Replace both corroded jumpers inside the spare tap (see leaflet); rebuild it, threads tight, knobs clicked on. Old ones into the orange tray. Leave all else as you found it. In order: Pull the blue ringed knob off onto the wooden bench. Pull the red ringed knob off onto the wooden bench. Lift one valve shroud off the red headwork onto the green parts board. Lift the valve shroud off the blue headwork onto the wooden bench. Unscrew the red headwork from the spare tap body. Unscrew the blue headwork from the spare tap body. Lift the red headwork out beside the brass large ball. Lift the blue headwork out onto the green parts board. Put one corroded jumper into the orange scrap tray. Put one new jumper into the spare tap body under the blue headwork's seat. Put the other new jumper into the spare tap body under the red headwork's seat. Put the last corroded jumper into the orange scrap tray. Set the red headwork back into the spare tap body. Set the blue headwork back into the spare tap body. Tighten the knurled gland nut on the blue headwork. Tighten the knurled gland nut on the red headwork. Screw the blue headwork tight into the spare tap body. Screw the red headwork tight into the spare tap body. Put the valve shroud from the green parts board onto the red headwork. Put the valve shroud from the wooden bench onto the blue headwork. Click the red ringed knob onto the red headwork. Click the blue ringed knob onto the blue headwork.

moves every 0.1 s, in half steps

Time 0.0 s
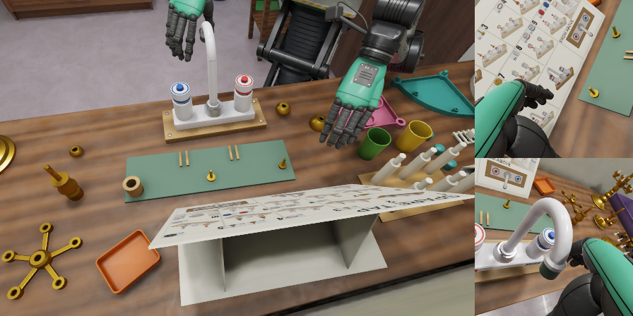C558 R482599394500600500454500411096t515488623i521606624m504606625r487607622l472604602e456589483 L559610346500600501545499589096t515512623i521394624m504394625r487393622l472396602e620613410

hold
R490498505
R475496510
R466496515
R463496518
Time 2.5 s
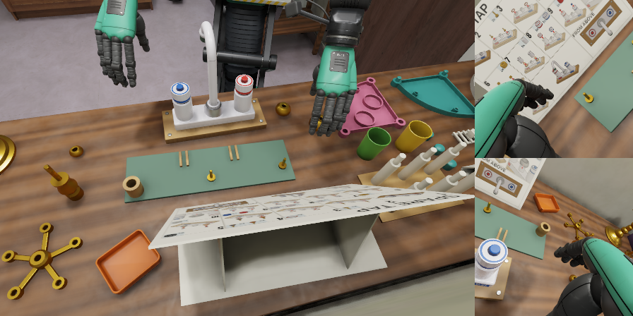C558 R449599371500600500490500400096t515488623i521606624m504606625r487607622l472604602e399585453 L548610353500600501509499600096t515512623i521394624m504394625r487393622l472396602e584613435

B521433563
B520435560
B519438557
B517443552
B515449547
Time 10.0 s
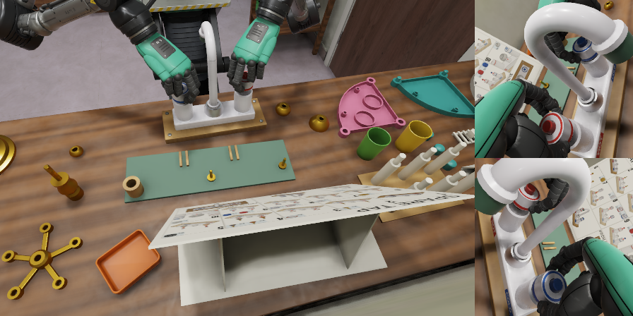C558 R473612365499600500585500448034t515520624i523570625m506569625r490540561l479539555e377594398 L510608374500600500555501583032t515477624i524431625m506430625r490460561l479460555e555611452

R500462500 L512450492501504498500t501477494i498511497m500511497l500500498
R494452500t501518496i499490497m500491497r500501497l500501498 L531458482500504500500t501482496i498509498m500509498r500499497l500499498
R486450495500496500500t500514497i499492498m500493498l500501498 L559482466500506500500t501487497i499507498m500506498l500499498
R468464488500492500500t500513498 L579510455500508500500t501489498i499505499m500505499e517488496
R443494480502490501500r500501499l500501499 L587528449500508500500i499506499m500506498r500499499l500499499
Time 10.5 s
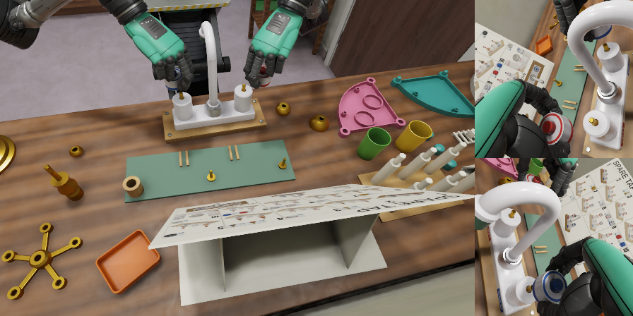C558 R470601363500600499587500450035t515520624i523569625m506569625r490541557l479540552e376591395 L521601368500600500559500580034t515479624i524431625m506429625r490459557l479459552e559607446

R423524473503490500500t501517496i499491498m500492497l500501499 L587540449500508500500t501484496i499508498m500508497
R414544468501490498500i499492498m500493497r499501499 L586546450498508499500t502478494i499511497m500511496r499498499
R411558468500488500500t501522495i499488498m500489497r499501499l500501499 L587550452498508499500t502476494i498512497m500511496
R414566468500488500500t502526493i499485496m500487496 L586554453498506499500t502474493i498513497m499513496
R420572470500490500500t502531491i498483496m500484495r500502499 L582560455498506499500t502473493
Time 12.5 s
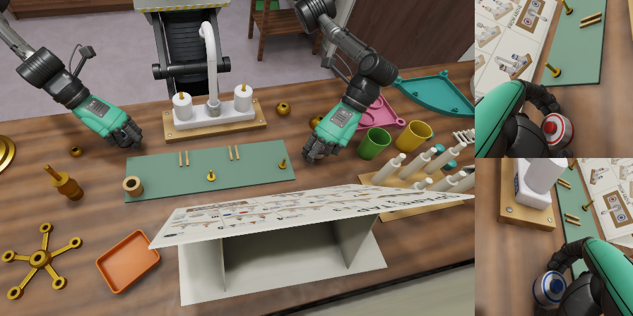C558 R435639351500600500594500466056t515510624i524581626m507581626r490542560l478540554e354585417 L557639347500600500569500572055t515488625i524419625m506418626r490459561l478460555e562603443

R500472500t500501500r500500504l501500502 L499470502r500499503l500500502
R502450501t500499500i500503500m500502500r500500502l500500502 L497446503t500502500i500497500m500498500r500500502
R506430502r500500502 L493424505r500500502l501500502
R513424506500502500500r500500502l500500502 L478418513e507492492
R528428511500504500500r500500502 L455424524l500500502e500502503
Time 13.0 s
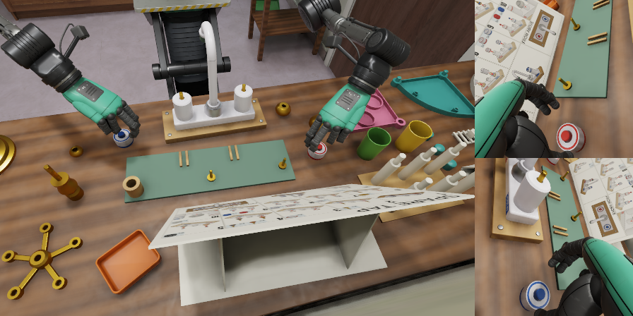C558 R437626351500600499594500465059t515510624i524584626m507584626r490541565l478540558e352581415 L555624348500600499569500572060t515490625i524416625m506416626r490459565l479460558e564601442

R542438516502504501500r500499501 L433436537502498501500r500501501e495510512
R555444519501504498500r500499501l501499501 L424446545l500500501
R562452523500506500500 L417458550
R567458527500506500500 L414466550502498501500
R570462526500504500500 L411470550
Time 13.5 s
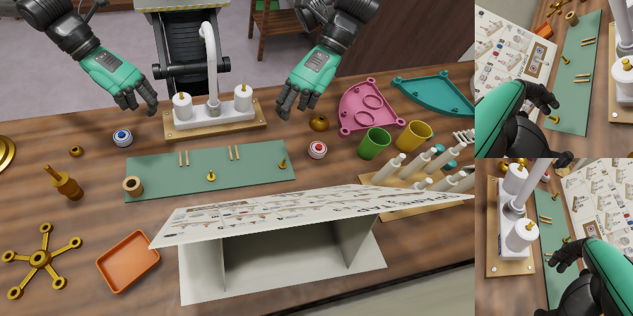C558 R451612356500600500592500461060t515510624i524584626m507584626r490540566l479539560e360585407 L536611359501600499568500574060t515491625i524415625m506416626r490460566l478461559e562605446

R571466525500504500500 L410472551
R573470526500506500500 L410476551502500501500
R574476528500506500500 L414480550
R567486524498506499500 L428490543502498501500e476516503
R549500519 L447504531
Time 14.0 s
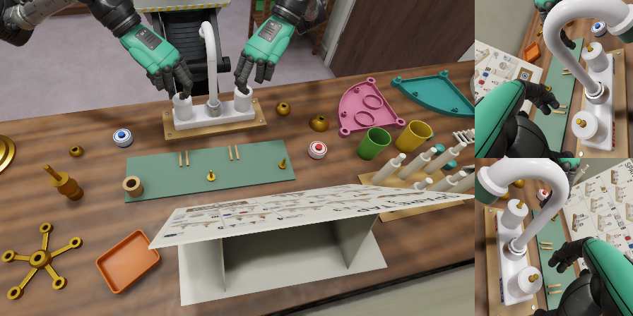C558 R468606363499600500590501457060t515510624i524584626m507584626r490540566l479539560e375591397 L515605371500600499567500574060t515491625i524415625m506416626r490460566l478461559e557609448

R529510512500504500500 L467512519
R512508505 L485508508
hold
hold
R502524501 L501522498
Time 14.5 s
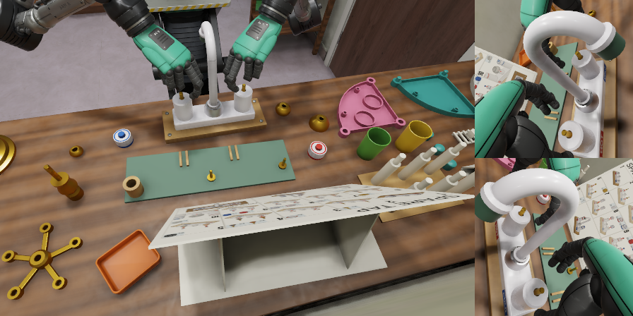C558 R473607365499600500589501455060t515510624i524584626m507584626r490540566l479539560e378593396 L509607374500600500566500575060t515491625i524415625m506416626r490460566l478461559e556610450

R503548500 L500546497
R503560500 L498560499
R500554500t500502500i499498500m500498500 L500556500t500498500i500503500m500502500
R499538502500498500500t500504500i499499500 L500538500500498500500t500496500i499502500
R500518500t501512499i499495500m500494499r500500497l500500498 L500516500t501488499i499506500m500506499r500500498l501500498
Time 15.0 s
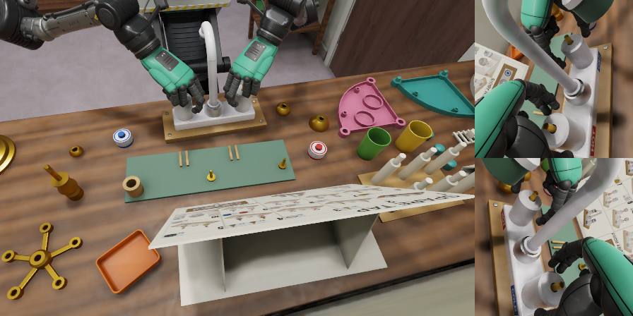C558 R473619365499600500589501455057t515511624i523583626m507583626r490540566l479539560e376596400 L509619374500600500566500575057t515489625i524417625m506417626r490460566l478461559e555612457

R501504498498500499500t500504500i500496500m500495500r500500499l500501500 L500504500498500499500t500497500i500504500m500505500r501500500l501500500
R500500500498504499500t500504500i500496500m500495500r500500501 L500500500498504499500t500496500i500505500m500505500r500500501
Rt500498500i501495500m500495500l500500501 Lt500502500i500505500m500505500r500500501
Ri500495500m500495500r500500501 Lt500501500i500505500m500505500
Ri500494500m500495500 Li500505500m500505500
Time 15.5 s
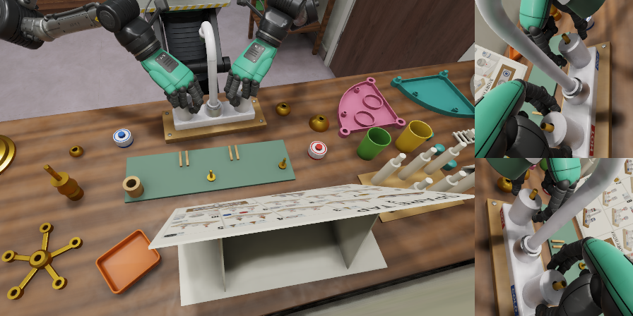C558 R473620364500600499589500454046t515515624i524576626m507574625r490540566l479539560e376596401 L509620374500600500567500574045t515485624i523425626m506425625r490460566l479461559e555612458

Ri500494500m500495500 Li500505500m500505500
Ri500494500m500495500 Li500505500m500505500
Ri500494500m500495500 Li500505500m501500500
Ri500493500m500499500 Li500506500
R500492500t500512499i499495498m500496498r500500499l500500499 L500492500t500489499i500504499m500505498r500500499
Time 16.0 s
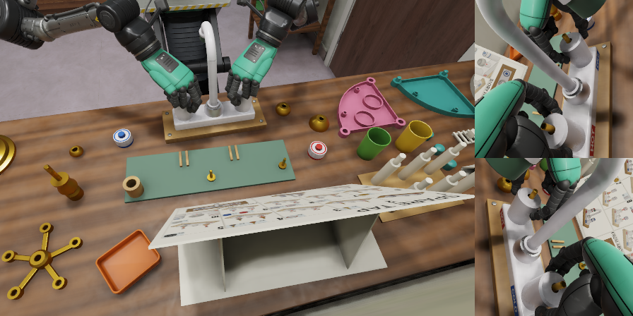C558 R474620364500600500589500454041t515513624i524569626m507569626r490540566l479539560e376596401 L509620374500600500567500574042t515486625i524431626m507428626r490460566l479461559e555612458

R499476502t501523496i499491497m499491496r500500497l500500497 L500476500t501479497i499508498m499510497r500500497l500500497
R499450502t502525495i499490496m499490496l501500497 L500452500t501485498i499506498m499507498
R500424500t502522496i499490497m500491497r500500497 L500424500t501483497i499508498m500508498r500500497
R500410500r500500497l501501497 L500408500r500500497l501499498e497484436
R498406499t501519497i498490498r500500497 L501406498r500500497l501499498e510472431
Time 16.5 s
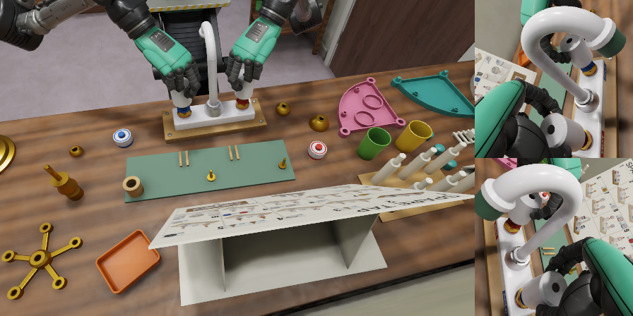C558 R474606364500600499589500454038t515516624i524569625m506568625r490540562l479539556e378593396 L509605374500600499567500574039t515484624i524431626m506430625r490460562l479460556e556609448

R492422501502498501500r500500497l500500498 L502420491r500500497l501499498e531456440
R476450500502496501500r500500497l500500498 L508450475502502501500r500500497l500500498e539452455
R456488499500494500500l500500498 L516486458e528464471
R436528497500492500500t501518497i499491498m499492498r500501498l500501498 L523522438r500499498l500500498
R426554496501490498500t501517498r500501498 L525546426t502485498r500499498
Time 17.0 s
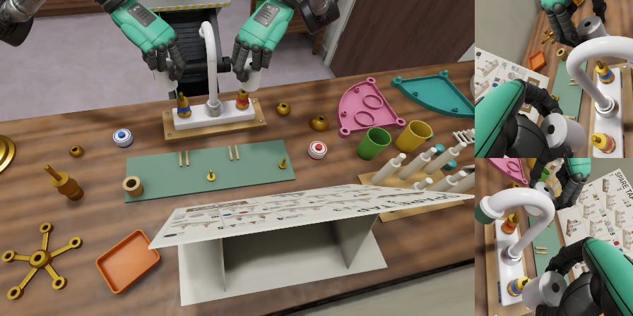C558 R465597364500600499591500458038t515515624i524569625m506568625r490540558l479540552e373589396 L512596365500600500568500573038t515484624i524431626m507430625r490460558l479460553e562600438

R422570495503492500500t501516498m500493498l500501499 L525562423498502499500
R426578496502492501500t501515498i499492498r499501499l500501499 L525574426t501486498i499507498m500507498r499499499l500499499
R435586499500492500500t501513498i499493498m500494498 L524582433497502500500t501487498m500506498
R450590499500494500500t501512499i499494499m500495499r500502499 L519588448i499506498r500499499
R469590499500496500500t501511499 L512590468t500487498r500498499
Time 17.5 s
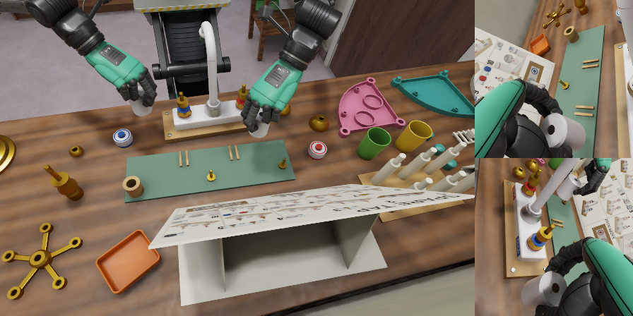C558 R447618364500600500593500464039t515515624i524569625m506568625r490542556l478541551e354584414 L518615347500600501569500572039t516484624i524431625m507430625r490459557l478458551e559601435

R483580498499496502500 L508582485t500485498
R494558500m500495498 L504560495t501483497i499508498m499508498
R499534502500500500500t500506499i499497499m500497499 L500536500t501491499i499504499m500504499
R500516503t500501500i500499500m500499500 L499518502t500499500i500501500m500501500r500501500
R500508500t500499500i500501500m500501500 L499508502t500501500i500499500m500499500
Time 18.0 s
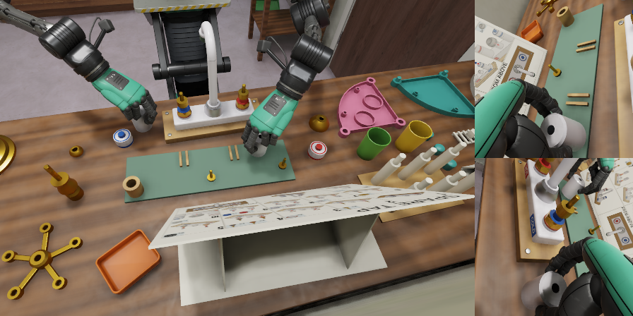C558 R445632363500600500594500466040t515514624i524569626m506569626r490543556l478541551e354586418 L519629345500600500569500572040t516485625i524431625m507429625r490457556l478458551e558604439

R500502500t500499500i500502500m500502500 L500502500t500502500i500498500m500498500
Rt500498500i500503500m500503500 Lt500502500i500498500m500498500
Rt500498500i500503500m500503500 Lt500502500i500497500m500497500
Rt500494500i500511500m500511500r500499502l500499502 Lt500506500i500490500m500490500r500501502l500501502
Rt500493500i500512500m500513500r500498506l500498505 Lt500506500i500488500m500489500r500501506l501503503
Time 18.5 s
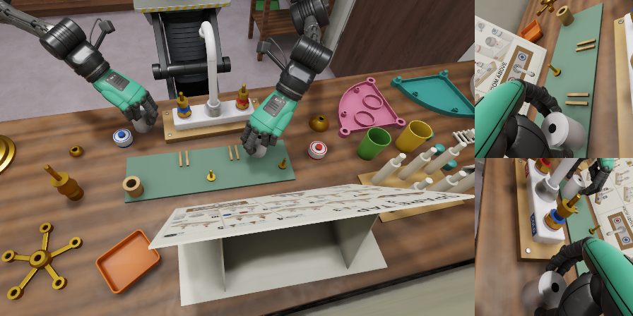C558 R445632363500600500594500466047t515511624i524573626m506572626r490543556l478541551e354586418 L519630345500600500569500572046t515488625i524427625m506426626r490458556l478458551e558604439

Rt500496500r500499505l500499504 Lt500503500r500501505l500502505
R500492500t500506500i500499500m500499500r500499503 L500492500
R500472500t500508500r500500502l501499503 L500472500t500499500r500500502l500500502
R503452500 L499452502500506500500t500494500i500504500m500504500r500500505l501500504
R511442502500496500500r500500502l501499503 L496436505500520500500t500493500i499503500m500503500r500500504l501500503
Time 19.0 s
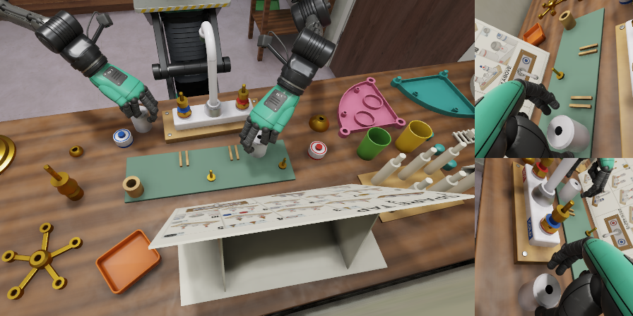C558 R445628363500600500594500466053t515513625i524580626m506580626r491541562l479539557e353584417 L519626345500600500569500572060t515491625i524416625m506416626r490459562l478461556e558603437

R520444501500492500500r499500502l500500502 L493436508500538500500t500499500i500501500m500501500
R529446504500488500500m500500499 L491446516501558498500t500499500i500501500m500501500
R536452505500486500500r500500502 L492460525503572500500t500488499i500507500m500507499r500500499l500500499
R542454507500484500500 L494470532502578501500t500499500i500501500m500501500r500501500l500500501
R546460505500482500500 L495476536502578501500t500501500i500500501m499500500l500500501
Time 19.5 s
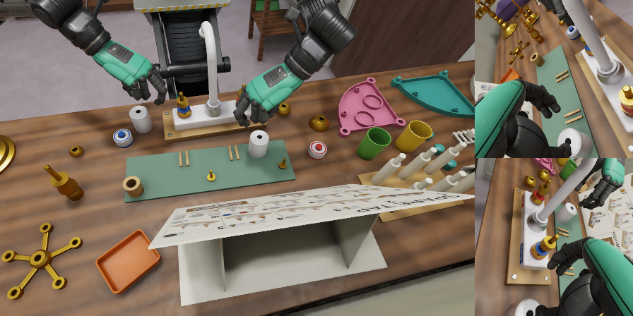C558 R453613364500600500597500476050t515514624i524580626m506579625r490541565l479539559e360587408 L517612350500600499597500526043t515481624i524423625m506423625r490460565l479461559e560595428

R550464504500482500500 L497480540500578500500i500498500m500498500r500500501e511462470
R554470502500482500500 L497482540501580498500e528444471
R557476502500482500500 L499484541503578500500e535432472
R557482502500484500500 L499486541503578500500e529430473
R554494499500486500500 L494488543502578501500e522430474
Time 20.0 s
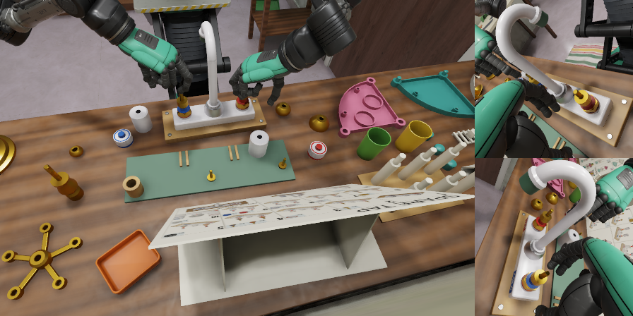C558 R466607365500600500600500491050t515514624i524580626m506579625r490541566l479539559e374591397 L516607360501600499593499463050t515485625i524421625m506421625r490460566l479461560e566581421

R544506498500490500500 L490488542502578501500e512430474
R524508500 L487490542502578501500e505432473
L484494539503578500500e498434469
L478500537503578500500e489434467
L477502530500572500500e484436467
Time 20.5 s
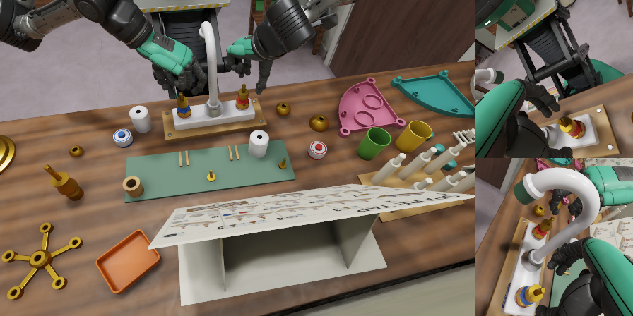C558 R473607365499600500600501496050t515514624i524580626m506579625r490541566l479539559e380592394 L513605371500600500539500408050t515485625i524421625m506421625r490460566l479461560e567564413

L480506520500560500500e481446473
R500500500 L488512514501544498500e482462479
L495508506501524498500e489480488
hold
hold
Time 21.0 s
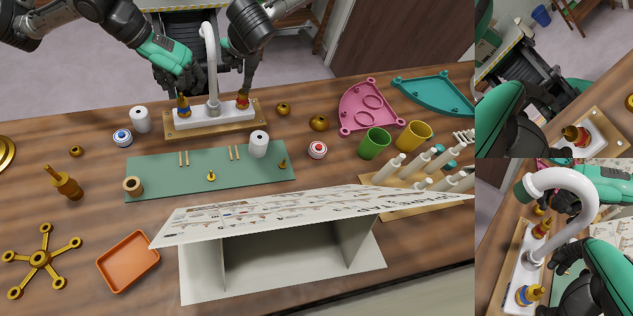C558 R473607365500600500600500496050t515514624i524580626m506579625r490541566l479539559e380592394 L510607374501600500506500400050t515485625i524421625m506421625r490460566l479461560e564555409

hold
R500518503 L499518502e502496501
R500538503 L499540504e500496500
R500560503 L499560504e499510502
R500568500 L500570503e496522502
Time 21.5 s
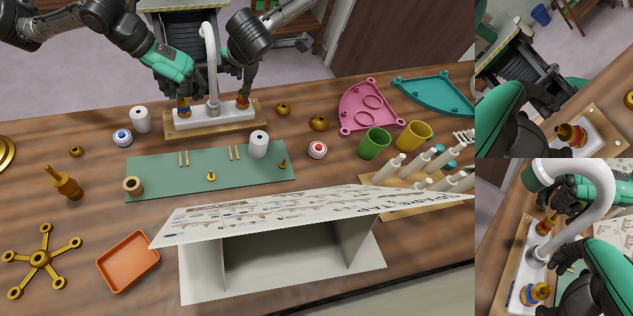C558 R473614365499600500600501496050t515514624i524580626m506579625r490541566l479539559e379594396 L510614375501600500507500400050t515485625i524421625m506421625r490460566l479461560e564556409

R500564500 L500566500
R500550500t500503500i500497499m500498500 L500552500t500498500i500502500m500502500
R502530501498498499500t500504500i499497499 L500532500499498502500t500495500l500500499
R500514500t500502500i500498500 L502514501t500497500
R500504500500500500500t500505500i500495500m500495500 L502502501500500500500t500495500i500505500m500505500
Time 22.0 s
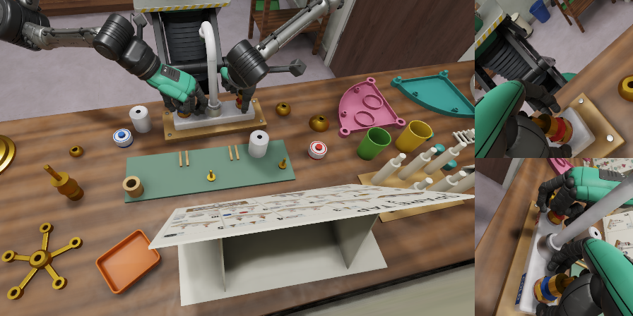C558 R473626365500600500600500497045t515517625i524577625m506578625r490541566l479539559e377597400 L510626375500600500508500400045t515482625i524423625m506423625r490460566l479461559e563561409

R499500502500504500500 L499500502500504500500t500495500i500505500
Rt500504500i500495500m500496500 Li500505500m500505500
Rt500504500i500495500m500496500 Lt499496500i500505500m500505500
Rt500504500i500495500m500496500 Lt499501500i500505500m500505500
Rt500505500i500495500m500496500 Li500505500m500505500
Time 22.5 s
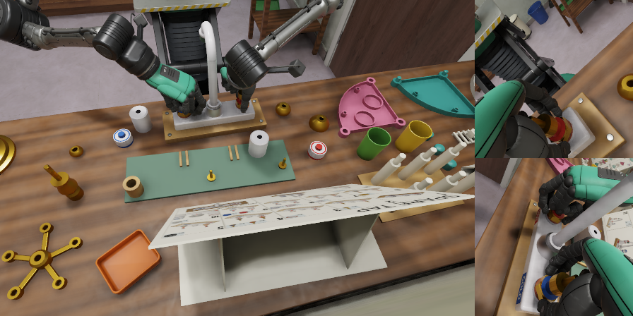C558 R473626365500600500600500495033t515522625i524569625m506570625r490541566l479539559e377597401 L509626375500600500506500400033t515479625i524431625m506431625r490460566l478461559e562561409

Rt500499500i500495500m500496500 Li500505500m500505500
Ri500495500m500496500 Li500505500m500505500
R502500501500496500500t500503499i500499500m499500500 L501500498500496500500i500505500m499500500
R500500500500470500500t501514497i499497499m500497499r500500499l500500499 L501498498500470500500t501493499i500502499m500502499
R500500500500440500500t502525493i498492497m500492497r500500497l501500498 L501498498500440500500t501483497i499506498m500506498r500500498l500500498e531502525
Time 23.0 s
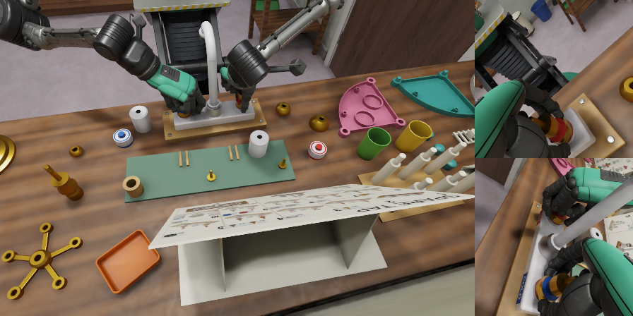C558 R473626365500600500600500504029t515523624i524566626m506568625r490541566l479539559e378596399 L509626375500600500514500401030t514479625i524435626m506434625r490460566l478461559e563561410

R501500498500424500500t503533489i498485495m500486494l501500497 L501500498500426500500t503474493i498511496m500511496r500500497l501500497
R502498501502422501500t502531489r500500497 L503498500500422500500
R502498501502424501500i498484495r500500497l501500497 L502498501499422502500t507474492i497513496m499513494r500500497l501499497
R502498501500428500500 L500498500500428503500t508471491i497514495m499515493r500500497e544498547
R502498501500454500500r500500497l500500498 L502498501502454501500t508470490i497516495r500500497l500500498
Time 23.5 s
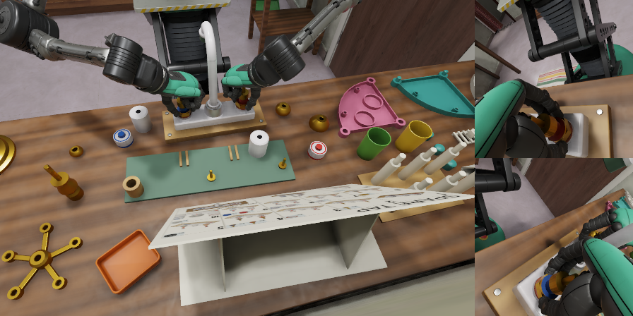C558 R473626365500600500576500565026t516526624i524566625m506567624r490540561l480539555e389593390 L509626374500600500573500431027t513476624i524435625m506435625r490460562l479460555e574562420

R502498501500482500500l500500498 L502498501500482500500r500500497l500500498
Rr500501497 Li498516494l500500498
Lr500499497l500499498
R502498501500500500500r499501498l500501499
hold
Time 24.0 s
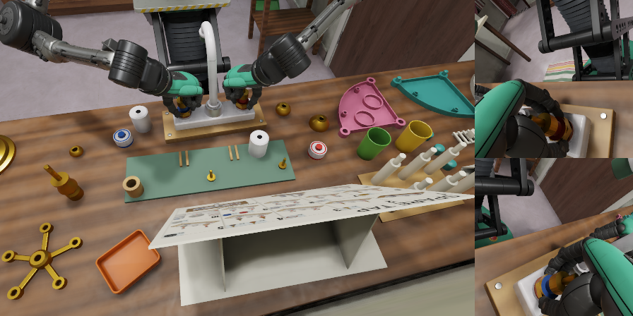C558 R473626365500600500570500571026t516526624i524566625m506567624r490541557l479540552e391593389 L509626374500600500578500438026t514476624i525435625m505435625r491459557l479459552e575562421

Lr499499499l500499499
Rr500501499l500501499
hold
Li497517494r500499499
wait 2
R500500500500476500500t501526492i497487496m500490497r500501499l500501499 L503498503500480500500t506476492i497513496m500512495r500499499
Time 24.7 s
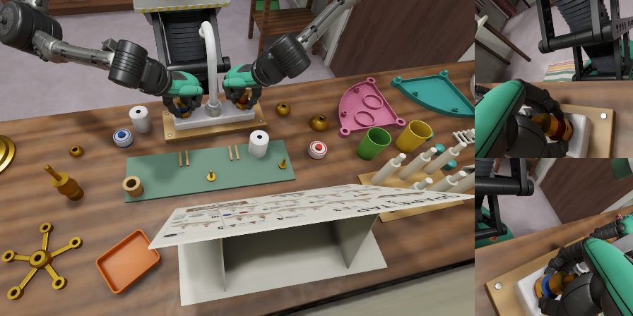C558 R473626365500600500570500571026t516526624i524566625m506567624r490542556l478541551e391593389 L509626374500600500578500438026t514476624i524435625m505435625r490458556l478458551e575562421

R500500500500438500500t501522493i498488496m500491497 L503498503500450500500t506479494i498511497m500510496
R502500501499412502500t500519495i498489497m500492498e559464456 L503498503500428500500t505482495i498510497m500509497
R502500501499404502500t500518495m500492497e557438447 L503498503500420500500t505483496i498511497m500508497
R500500500502402501500t500517496i498490497m500493498e553422445 L503498503500420500500t504484496i498511497
R498500499502402501500t500515496i498491497m500494498e555416452 L503496503499420502500t504486497i498510497m500507497
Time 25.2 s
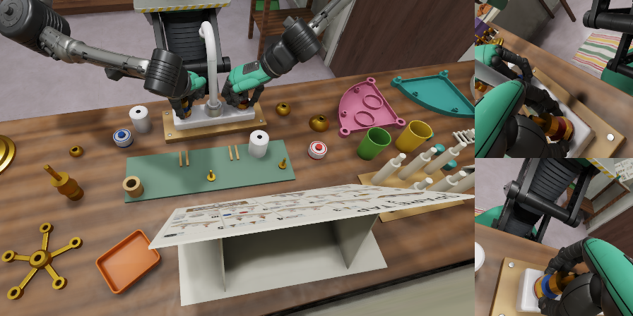C558 R473626365500600500506500600026t516525624i524566625m506567625r490543555l478542550e403581378 L509626374501600500600499493027t515476624i524434625m505435625r490457556l478458551e584561434

R498500499499404502500t500507499i499495499m500497499e557416462 L503496503499422502500t502493499i499505499m500503499
R498500499499404502500t500499500i501500500m500499500e555416471 L503496503500426500500t499500500i501500500m501500500
R498500499500426503500i500501500m500501500e544432480 L500496503500444500500t500501500i500499500m500499500
R497500497502460501500t500498500i500501500m500501500 L500498503499470502500t500502500i500499500m500499500
R497500497500486500500t500498500i500502500m500502500e510478495 L500498500499488502500t501502500i499499500m500499500
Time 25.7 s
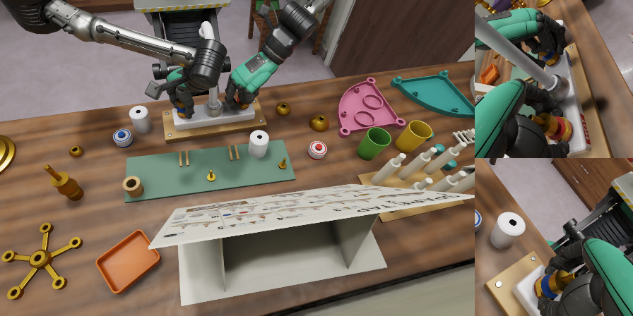C558 R473626365500600500441500581031t516524624i524569626m506569625r490543555l478542550e415564372 L510626375500600500589500546031t514478624i524431626m505432626r490457556l478458551e588558443

R497500497500496500500t500497500i500502500m500503500 L500500500500496500500t500503500i500497500m500498499
R498500499500524500500t500493500i500510500m500509500r500499502l500499501e493480496 L500500500500520497500t500507500i500490499m500490499r500501502l500501501
R500500500500564500500i499508500m501509500r500498506l501498505 L502502501500558497500t500505500i500491499m500491499r500502506l500502505
R500500500500594500500m501504500r500499504l500498504e442504502 L498500499498588499500i500495500m501494500r500501505l500501504
R497502500500604500500r500498506l501499506 L497500500500600500500r500501503l500501503
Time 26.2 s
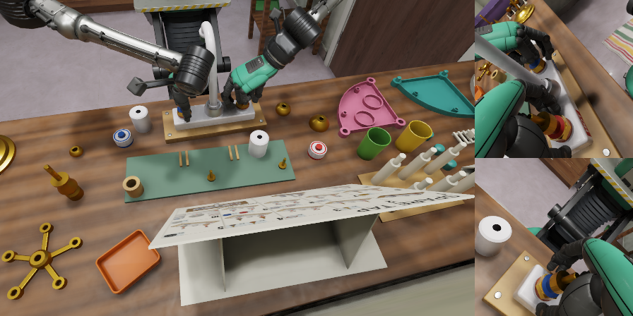C558 R473626365500600500474500597047t516517624i524578626m507579625r490541560l478540554e409562371 L510626375501600500599499513047t514484624i524422625m506423625r490459560l478460555e586559438

R497500500500604500500r500499505 L497498500500604500500r500502504l501502503
R499498502500604497500t499500500r500499505l501500504 L497500503502606501500l501501503e451508420
R500498503500604497500i500499500r500500502l500500502 L499500502501606498500
R499498502500606497500r500500501 L500500500500604497500r500500502l500500502
R499500502500606497500 L499498502500604497500e437498432
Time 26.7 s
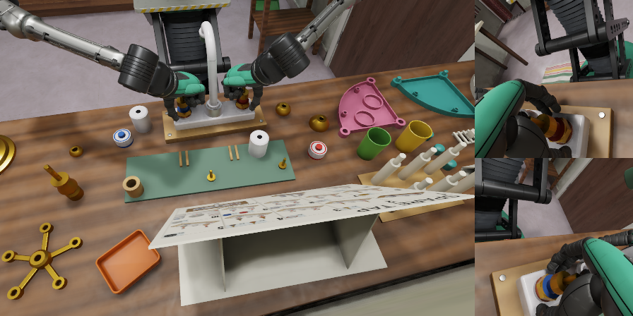C558 R473626365499600500563501578046t515516624i523577626m507578625r490540565l479539559e386565376 L510626375500600499569500428047t515484624i524423626m506422625r490461565l479461558e574562419

R500498500500604497500i500499500m500499500 L499500502501606498500i500501500r500499501l500500501
R500498503498600499500t500506500i500493500m500494500e433480531 L500500500500604497500t500494500i500507500m500506500r500499501
R500500503498596499500t500512500i500488500m500488500 L502502501500600497500t500488500i500512500m500512500e447488457
R503498503500576497500t500504499i500498499m499498499 L503500500500580497500t500498500i500502500m500502500
R503496503500544497500t501500500i500497500m500499500 L503498500500546497500t501495499i499502499m500501499r500500499
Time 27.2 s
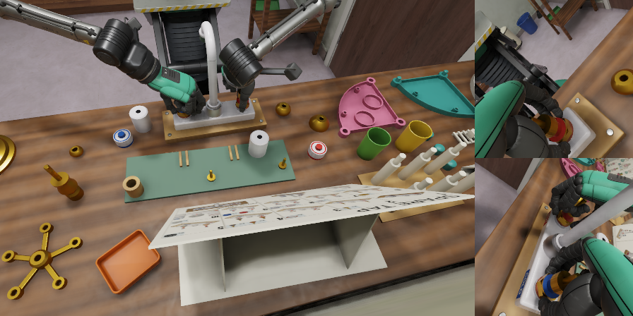C558 R473626365499600500600501509031t515524624i524569626m507570626r490540566l478539559e371560383 L509626375499600500494500400033t515479625i524431626m507430625r490460566l478461559e560560407

R502498501500518497500t501501500i500497500m500498500 L500500503500518497500t500490498i499502499m500501499r500500497l501499498
Rt501508499i500493499m500494499r500500499l500500499 Lt501485497i499506498m500505498l501499497
R499500502500484500500t501514497i499492498m499492498r500500497l501500497 L500500500500484500500r500500497
R499500502500450503500t501515497i499493498 L500500503500446500500t501485497i500505499m500504499r500500497l501500498
R499498502500422503500i499492498m500493498r500500497l501501497 L502498504500416500500r500500497l500500498e539506529
